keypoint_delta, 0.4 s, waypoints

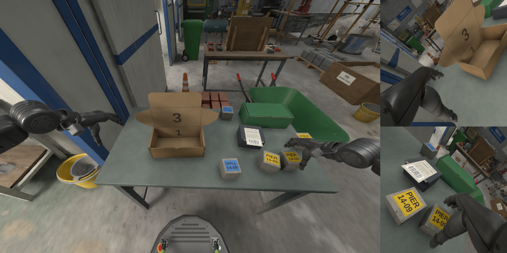R 475 514 298, 0 100 0, -2 0 100, 96, tips 15 -11 123, 21 103 125, 4 104 125, -12 104 122, -27 97 106. L -333 408 346, 4 100 8, -41 9 -91, 96, tips 15 12 123, 21 -104 125, 4 -107 126, -13 -107 122, -28 -105 102. Base. Head 0 45. Camera 600, 0 73 68, 100 0 0

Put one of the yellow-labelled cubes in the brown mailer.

R499527501499501530500501470t500514501i500480501m500479500r500480500l500487503 L500500501500500499500501499t500500500i500498500m500500499r500500500l500500500 B500500500
